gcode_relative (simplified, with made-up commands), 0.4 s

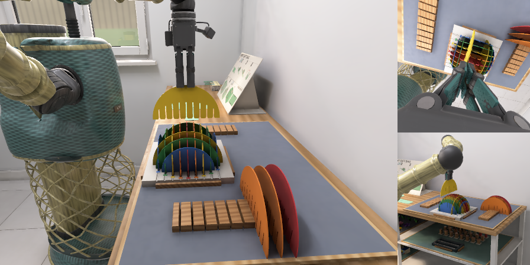R 585 -241 247, 0 0 -100, 29 -96 1, 2. Camera 781 -879 364, -22 90 -38, 97 24 -1

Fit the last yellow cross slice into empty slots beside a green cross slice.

G91 G1 X0.7 Y1.3 Z-6.3 A0.2 B0.5 C0.0 S0.0
